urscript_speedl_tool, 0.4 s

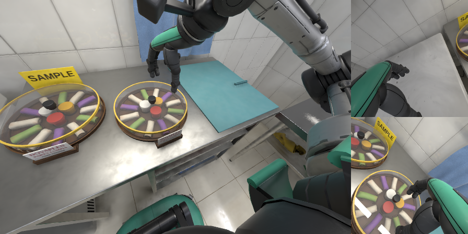R -12 188 280, 0 100 0, -66 0 75, 70, tips 15 4 125, 24 89 126, 6 89 125, -10 40 66, -22 39 60. L -535 88 -80, 0 100 0, 71 0 -71, 96, tips 15 12 123, 21 -106 124, 4 -106 125, -13 -107 122, -28 -104 102. Base. Head -26 38. Camera 387, 8 77 63, 99 -11 0

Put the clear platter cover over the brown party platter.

halt
